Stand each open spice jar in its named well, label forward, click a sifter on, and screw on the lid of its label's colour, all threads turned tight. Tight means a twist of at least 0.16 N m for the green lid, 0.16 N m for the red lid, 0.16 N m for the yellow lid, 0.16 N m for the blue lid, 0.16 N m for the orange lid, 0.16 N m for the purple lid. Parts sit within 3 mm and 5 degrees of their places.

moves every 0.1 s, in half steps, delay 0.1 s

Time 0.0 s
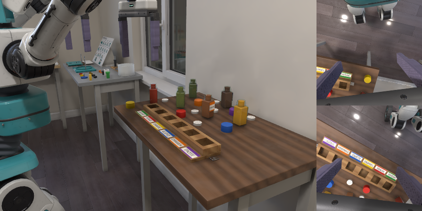C519 R482529462500600500427500568128e458482394 L417527511500600500427500568128e363477560

hold
R500494500 L500494500
R500480500e500482500 L500480500e500482500
R500464500e500464500 L500464500e500464500
R500456500e500456500 L500456500e500456500
R500454500e498456501 L500454500e499456498
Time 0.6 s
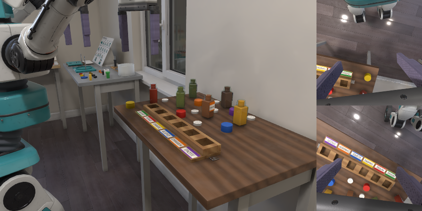C519 R482523462500600500427500568128e458477394 L417521511500600500427500568128e363473560

R500458500e500460500 L500458500e500460500
R500470500e503466498 L500472500e502464503
Re503482498 L500488500
hold
hold
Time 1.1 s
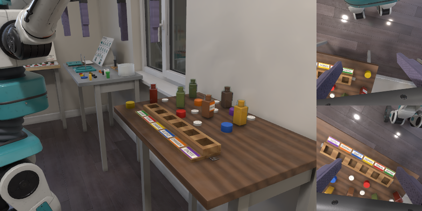C519 R482515461500600500427500568128e458468394 L417513511500600500427500568128e363463560

hold
hold
L494500506500498500500
L485500517500496500500
L465500537500492500500
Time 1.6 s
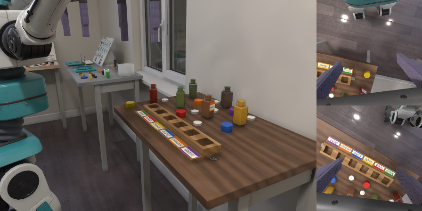C519 R482515461500600500427500568128e458468394 L417513512500600500426500567128e363463561

L446500559500486500500
L431500574500482500500
L426500580500480500500e413512557
L423500584501480502500e407514551
L425500583501482502500e406516542
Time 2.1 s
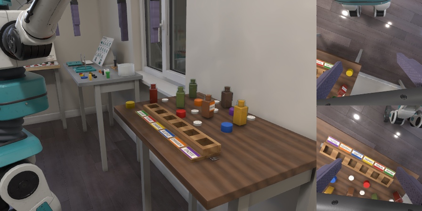C519 R482515462500600500427500568128e458468393 L400513530501600500417501555128e345466574

L429500575499482503500e402506526
L437498565499484503500e413506516
L457498545501490502500e446510512
L479500523
L494500509501498502500
